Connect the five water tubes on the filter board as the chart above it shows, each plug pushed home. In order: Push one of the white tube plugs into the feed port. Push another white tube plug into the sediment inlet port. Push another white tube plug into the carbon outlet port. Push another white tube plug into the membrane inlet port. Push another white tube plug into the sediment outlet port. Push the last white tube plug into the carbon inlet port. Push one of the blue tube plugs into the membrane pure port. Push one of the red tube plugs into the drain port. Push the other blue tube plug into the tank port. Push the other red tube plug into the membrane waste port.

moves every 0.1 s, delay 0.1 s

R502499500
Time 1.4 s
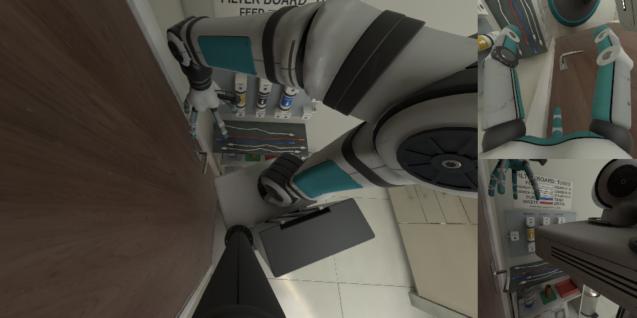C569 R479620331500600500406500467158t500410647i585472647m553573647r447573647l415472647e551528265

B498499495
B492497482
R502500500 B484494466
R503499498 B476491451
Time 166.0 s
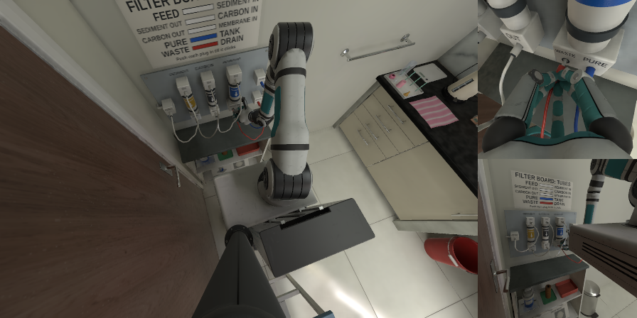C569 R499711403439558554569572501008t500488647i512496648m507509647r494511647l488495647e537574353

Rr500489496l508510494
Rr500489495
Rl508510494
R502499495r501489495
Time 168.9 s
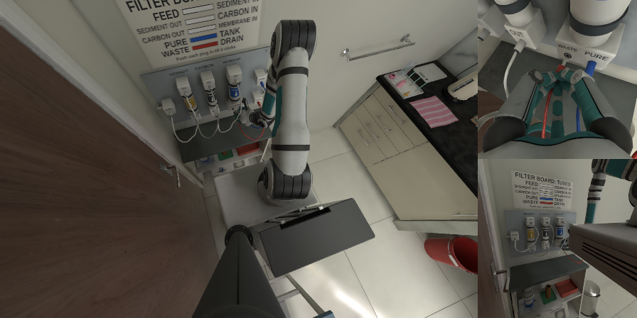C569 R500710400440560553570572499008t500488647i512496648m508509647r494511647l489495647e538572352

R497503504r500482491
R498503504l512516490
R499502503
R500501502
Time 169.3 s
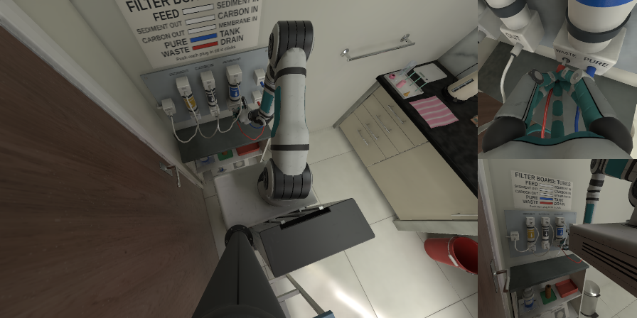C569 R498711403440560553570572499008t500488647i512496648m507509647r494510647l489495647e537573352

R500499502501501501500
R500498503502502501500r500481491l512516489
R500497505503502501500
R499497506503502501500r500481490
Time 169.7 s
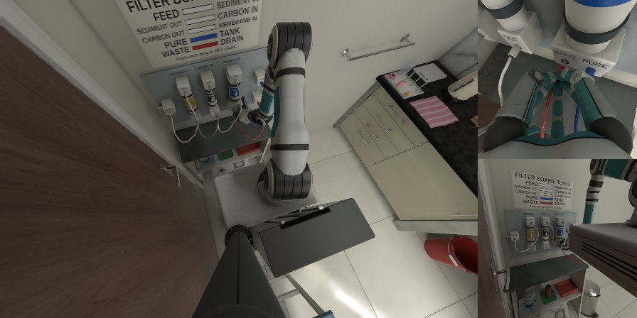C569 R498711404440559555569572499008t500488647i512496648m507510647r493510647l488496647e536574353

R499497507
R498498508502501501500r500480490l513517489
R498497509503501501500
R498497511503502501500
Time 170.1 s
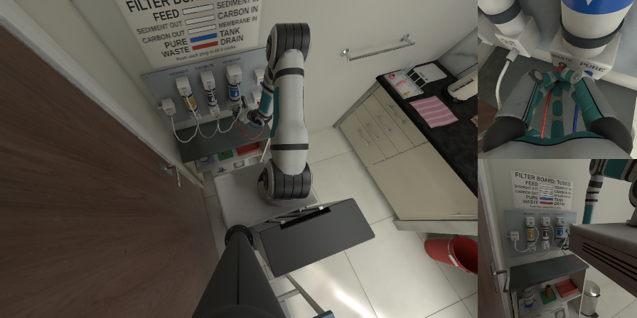C569 R498711406440557556569573499008t500488647i512496648m507510647r493511647l488496647e536575354

R497497513i499501499r501479489l514517488
R497497514
R498497514
R499497511r503478488l516516487
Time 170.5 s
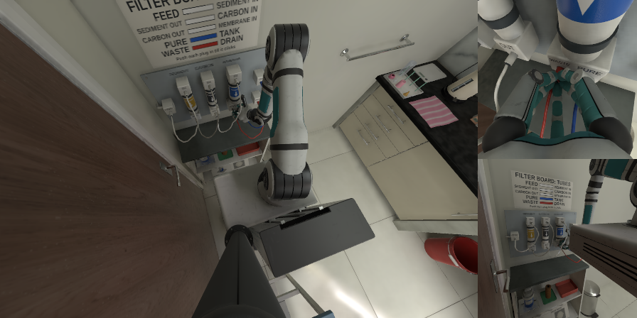C569 R497710408441556558568573499009t500488647i512496647m507510647r492511647l487496647e535575355

hold
R499497509l518516487
R499498505503501501500r504477487l518516486
R500500501r505477487
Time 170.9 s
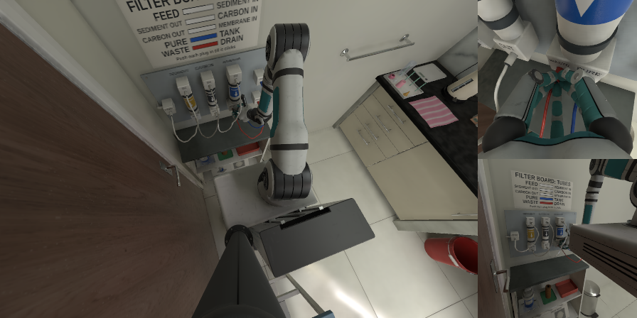C569 R497710408441556558568573499009t500488647i512496647m507510647r491511648l486496648e536575354

R500501498501500500500l519516486
R501500496r505477487l518517486
R501499496500500500500r504477487l517517486
Rl517518486
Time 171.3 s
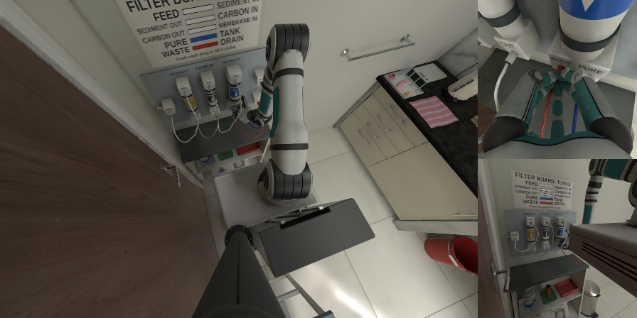C569 R498710406441556558568573500007t500488647i512496647m508509647r494510647l489495647e536575353

R501499498
Rr502478487
hold
Rr501477486l516519485
Rl515519485
hold
Rt500499499i500500499m499501499r499479486l513519485
Rt500496499i503499499m502504499r497482487l509518486
Rt500492500i506498499m504506500r494485488l505517487
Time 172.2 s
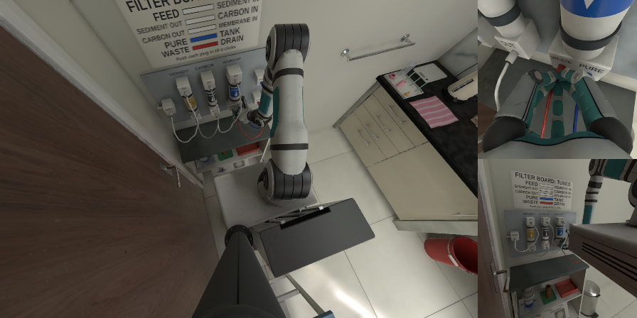C569 R498711406441556558568573499008t500487646i513496647m508510647r495510646l490495646e536575353

Ri506498500m504507500r492487489l503516488
Rm504507501r492488490l502516490
Rm505506501r491488492l501515492
Rm506506503r491488495l501515494
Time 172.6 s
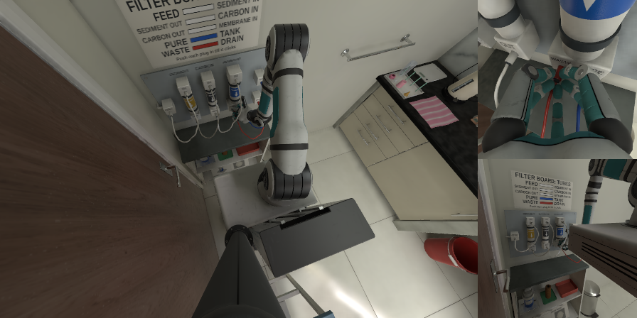C569 R497710406441556558568573499017t500480647i518494647m508513645r492512642l487496642e536575353

R503499497499498500500m507506503r491488496l501514495
R502500498498497499500m507507504r492488497l501513496
R502500499498496499500m508507504r492489498l500513497
R502500500498496500500m509507504r492489498l500512498
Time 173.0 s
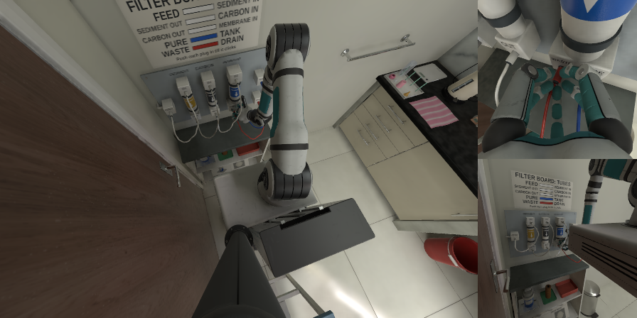C569 R497710406440557557569572500020t500480647i519494647m508514645r489513643l484497643e536574353

R502500500498497500500m510507504r492490499l500512498
Rl500512498
Rm512508504r493491499l500511498
Rm513508505r493492499l500511498
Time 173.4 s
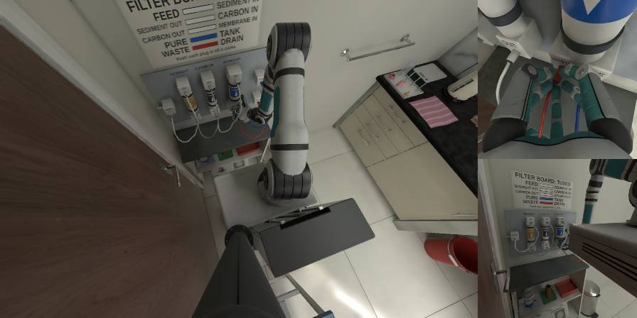C569 R497710407439558554569572500020t500480647i519494647m507515645r488513645l483497645e536574353

Rt500502500i498501500m508504504r497497501l500505500
Rt500506500i495502500m503498502r502498501l502501501
Ri495502500m501497501r503499501l503499501
Rt500506500i494502500m500496501r503497501l504500501
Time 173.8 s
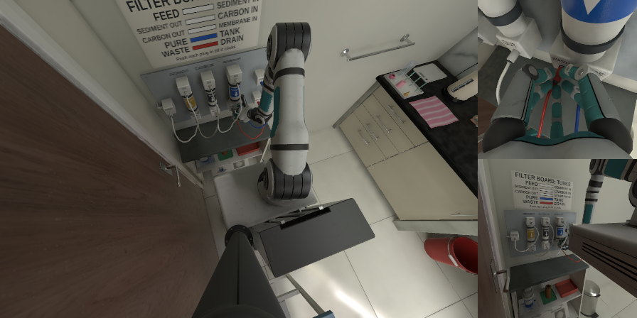C569 R497710407439558554569572500018t500482647i518494647m508515646r489513646l483496646e536574353

Rt500504499i495502499m499496500r503496500l504502500
Rt500503499i495501498m499497499r502496498l504502498
Rt500506497i491503495m496494496r505492495l509504495
Rt500506497m496494496
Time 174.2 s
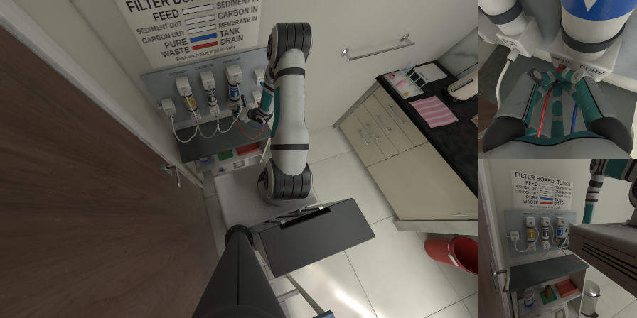C569 R497711406439558553569572500009t500488646i512496646m507510646r492512647l487494647e537574353

hold
hold
Rt500499501i501499501m501501501r499500500l499501500
Rt500501499i497501498m499498499r502496498l503503498
Rt500504498i493502496m497495497r504493496l507504496
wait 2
R500499500
R501499499
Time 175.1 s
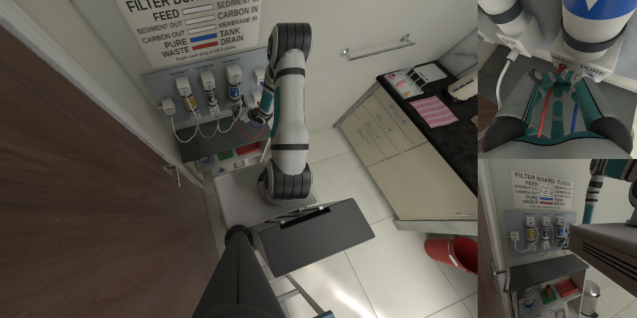C569 R497711406439558553569572501006t500490646i510497646m506509645r493511646l488495646e537574353

hold
R501499499
hold
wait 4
R502499494
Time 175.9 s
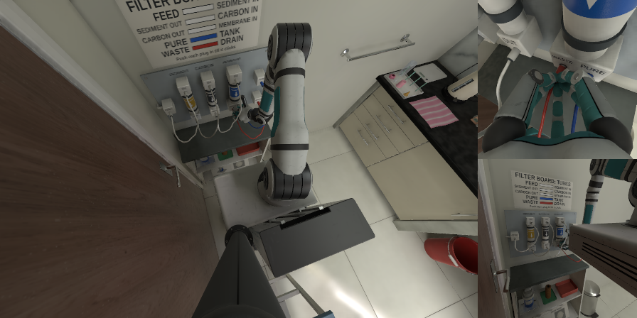C569 R497711406439558553569572501006t500490646i510497646m506509645r493511646l488494646e537574353

R504498490
R505498487t500504498i493502496m497495497r504492496l507504496
R505499486500500500500t500505497i492502495m496494496r504492495l508505495
R504499488t500506497i490503495m495493496r505492495l509503495
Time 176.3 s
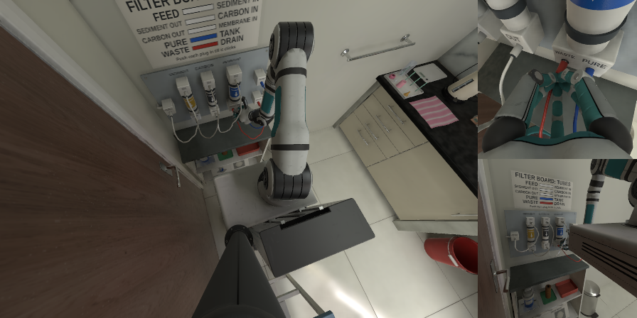C569 R499710402439558554569572501004t500491645i510497646m506508645r494508645l489496645e538573353

R503499491t500506496i489503494m494492494r506492494l510504494
R502499493t500507496i488504493m494491494r507491493l511504493
Rt500498501i501499501m501501501r500501501l499500501
Rt500499501i498500499m500499500r501500500l501500500
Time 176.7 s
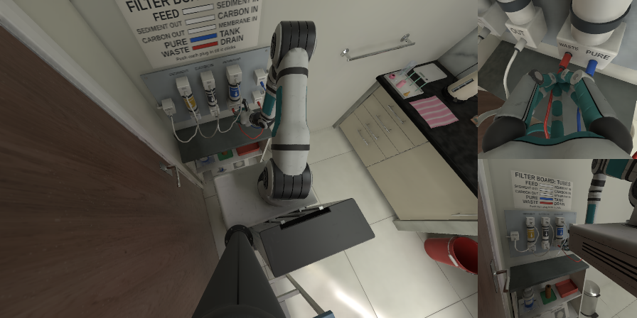C569 R500710399439558554569572501003t500491645i509497646m505508645r494508645l489496645e539573353

R501500499t500504498i492502495m496495496r504495496l507502496
Rt500499501i499500500m500500501r500500501l502501500
Ri500500501
hold
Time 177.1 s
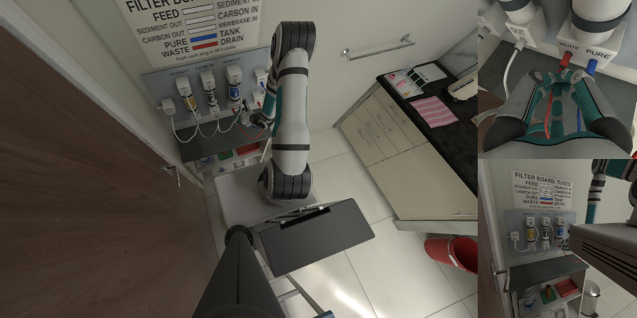C569 R500710399439558554569572501006t500489646i511497647m507509646r493509646l488496647e539573353

hold
Ri499500499
hold
Rr501500499
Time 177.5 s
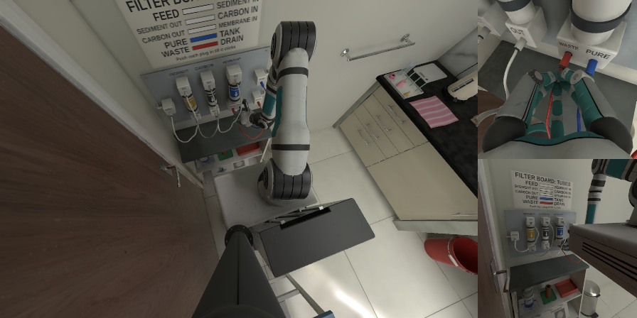C569 R500710399439558554569572501008t500488647i512496647m507510647r493509647l488496647e539573353

hold
hold
hold
hold
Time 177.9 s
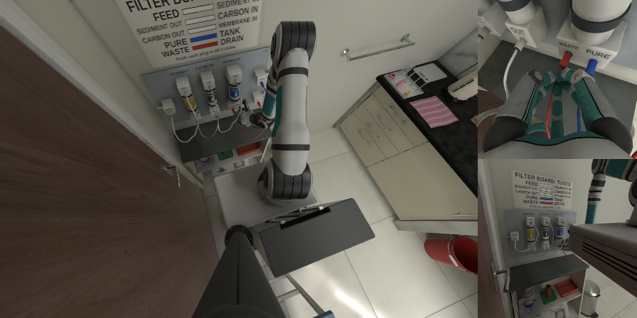C569 R500710399439558554569572501008t500488647i512496647m507510647r493509646l488496647e539573353

hold
R500499500
Rr501500500
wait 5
R499498503501500497500t500497499i502499499m501502499r499502500l498500499
R498496507502500495500t500494499i505498499m503505499r497506499l495499499
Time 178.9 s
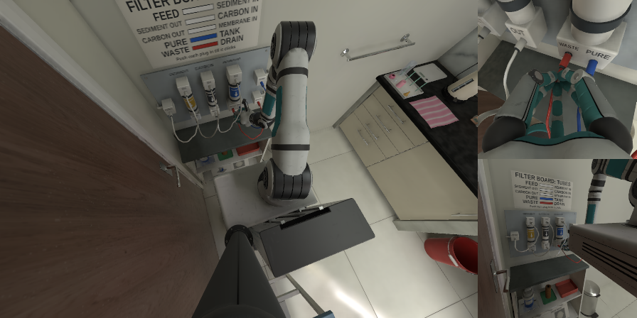C569 R500710399439558554569572501008t500488647i512496647m507510647r493509647l488496647e539573353

R497496509503500494500t500491500i508497500m505507500r494510500l492498500
R497497509503500493500t500492500r494508500l493498500
R497499508502500494500m503504500r496504500
R496500506501500495500t500498500r498501501
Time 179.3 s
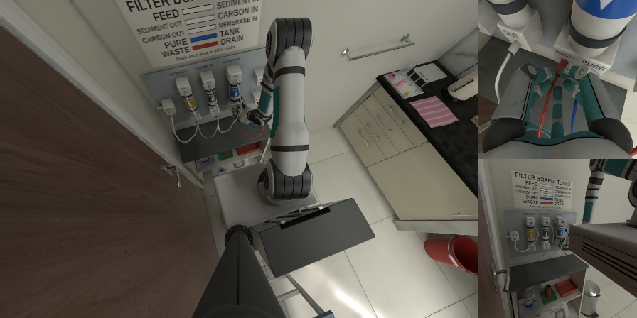C569 R498710404445562556576564504026t500478646i520493647m512517647r487518646l480494646e534570351

R496501505501501496500i501500500
R496501505502501496500
hold
hold
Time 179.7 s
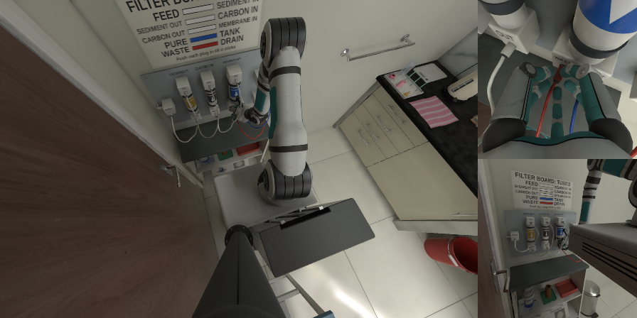C569 R497710406449564558580560504027t500478647i520493647m512517646r487518647l480494646e531570351

R501499500m501502501
hold
Rm502502501
hold
Rt500504500i496501500m499498501r503496500l503501500
Rt500507500i495502500m497495501r505494500l506502500
Rt500510500i495502499r504495499l507502500
Rt500505500i494502499m497495499r504495499
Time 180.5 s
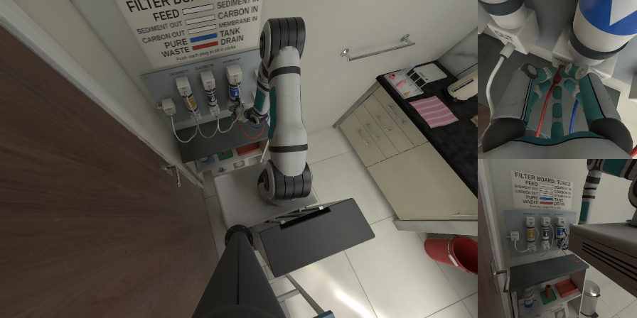C569 R497710406449564558580560504020t500482647i517494647m511515647r489515648l483495647e531570351

Rt500505500i495502500m497495499r504495499l506502500
Rt500501500i497501500m499498499r502496499l503501499
Rt500507497i493502496m495493496r506491495l510503495
Rt500501500i498500500m499499500r502495499l502501499
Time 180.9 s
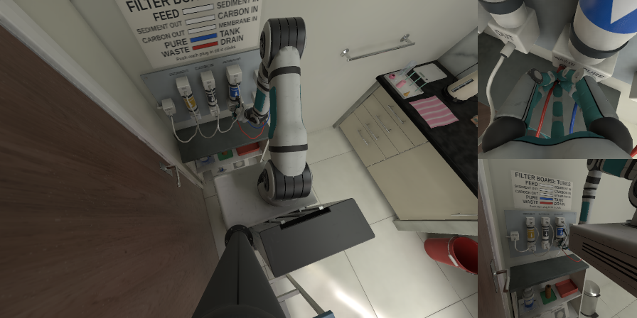C569 R497710406449564558580560504011t500488647i513496647m508510646r491514648l486495648e531570351

Rt500504498i494502497m497496497r505492495l508503496
Rt500505497i493502496m496495496r505491494l509504495
Ri492503496m496494496
Rr505491495
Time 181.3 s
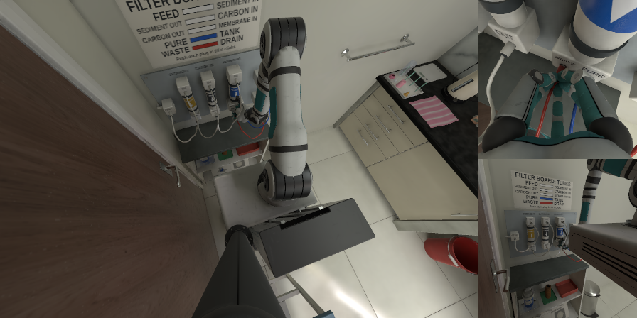C569 R497710406449564557580560504007t500490646i511497646m506509645r493512647l487495647e531570351

Rt500504498
hold
R500499502
R500498504503501501500
R499497507504502501500
R498497509505502502500
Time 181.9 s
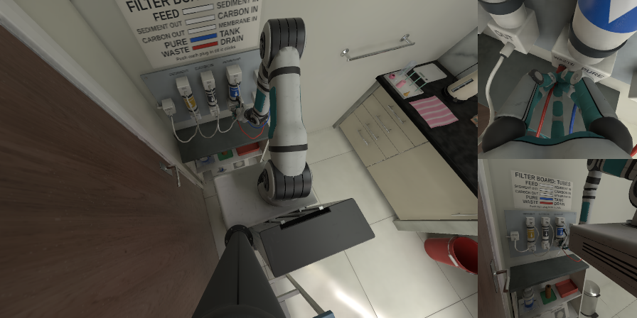C569 R497710406449563559580560504006t500490646i510497646m504509645r493512647l488495647e531571351

R498497510
R498497511503501501500
R498496511
R497496512l510504495
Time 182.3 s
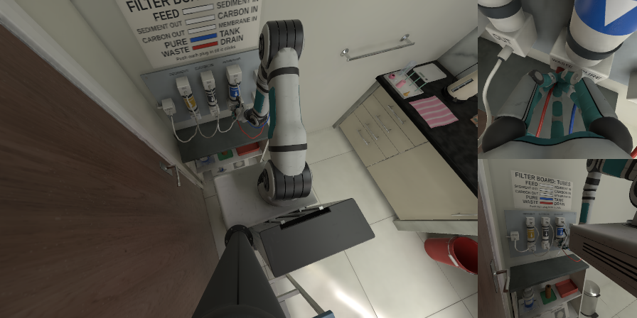C569 R497710408449560562579561505006t500491646i510497646m504508644r491512647l486495647e530572352

hold
R498496511
hold
hold
R499497506t500498501i501499500m503501502r504496498l505501499
